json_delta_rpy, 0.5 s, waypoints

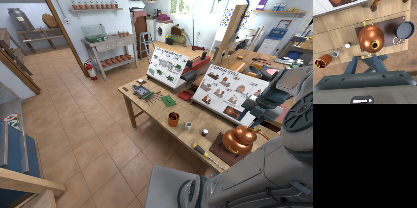R 377 -189 285, 0 0 -100, -66 -75 0, 44. Base. Camera 2 167 690, 70 15 -70, 21 -98 0

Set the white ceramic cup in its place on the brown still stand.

{"arm": {"position": {"x": 69.4, "y": 146.4, "z": -120.5}, "rotation": {"roll": -0.5, "pitch": -0.5, "yaw": -0.1}, "grip": 0.69}}
